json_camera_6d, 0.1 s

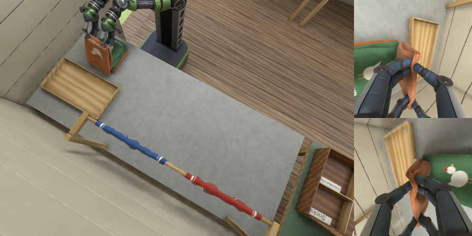R -515 -485 1065, -36 72 59, 38 -46 80, 1, tips 0 -7 145, 12 11 146, -12 11 146. L -416 -427 1055, -37 72 59, -39 46 -80, 0, tips 0 9 144, 12 -10 146, -12 -8 146. Base. Camera 1157, 5 -24 -97
{"right": {"position": [-0.515, -0.485, 1.065], "rotation": [-0.848, -0.519, 0.108, 0.385, -0.463, 0.799], "gripper": 0.001, "thumb": [0.000, -0.007, 0.145], "index": [0.012, 0.011, 0.146], "middle": [-0.012, 0.011, 0.146]}, "left": {"position": [-0.416, -0.427, 1.055], "rotation": [0.846, 0.522, -0.108, -0.387, 0.461, -0.798], "gripper": 0.000, "thumb": [0.000, 0.009, 0.144], "index": [0.012, -0.010, 0.146], "middle": [-0.012, -0.008, 0.146]}, "base": [0.000, 0.000, 0.000]}

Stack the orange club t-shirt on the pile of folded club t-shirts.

{"right": {"position": [-0.506, -0.496, 1.078], "rotation": [-0.849, -0.518, 0.110, 0.371, -0.432, 0.822], "gripper": 0.000, "thumb": [0.000, 0.018, 0.131], "index": [0.012, -0.009, 0.137], "middle": [-0.012, -0.009, 0.137]}, "left": {"position": [-0.407, -0.439, 1.070], "rotation": [0.846, 0.521, -0.111, -0.373, 0.431, -0.822], "gripper": 0.000, "thumb": [0.000, -0.013, 0.131], "index": [0.012, 0.009, 0.137], "middle": [-0.012, 0.011, 0.137]}, "base": [0.000, 0.000, 0.000]}
